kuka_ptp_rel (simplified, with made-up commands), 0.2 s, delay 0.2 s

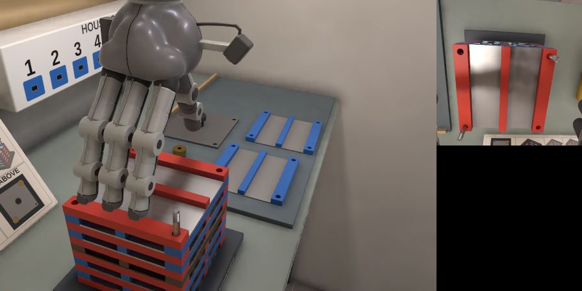R joints 16 32 56 97 -48 77 -80, 546 242 216, -1 4 -100, -24 97 4, 152, tips 0 -101 171, 30 99 173, 0 99 173, -30 99 173. Torso joints 764. Base. Camera 270 530 462, 47 -72 -51, -82 -57 4

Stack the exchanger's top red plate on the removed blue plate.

PTP_REL {A1 -0.72, A2 1.49, A3 -1.06, A4 1.38, A5 -0.53, A6 -2.98, A7 2.08}
SET_thumb({thumb_x 0.0, thumb_y 2.4, thumb_z 1.5})
SET_index({index_x 0.0, index_y -3.5, index_z 2.0})
SET_middle({middle_x 0.0, middle_y -1.4, middle_z 0.2})
SET_ring({ring_x 0.0, ring_y -2.0, ring_z 1.2})
